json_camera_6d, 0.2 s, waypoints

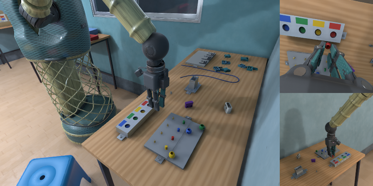R 67 41 629, 7 82 56, 72 -44 54, 18. Camera 465, -7 -82 -57
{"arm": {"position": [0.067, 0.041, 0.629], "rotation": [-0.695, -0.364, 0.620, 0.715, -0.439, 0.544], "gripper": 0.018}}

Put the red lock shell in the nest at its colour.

{"arm": {"position": [0.058, 0.031, 0.649], "rotation": [-0.794, -0.297, 0.531, 0.604, -0.488, 0.630], "gripper": 0.014}}
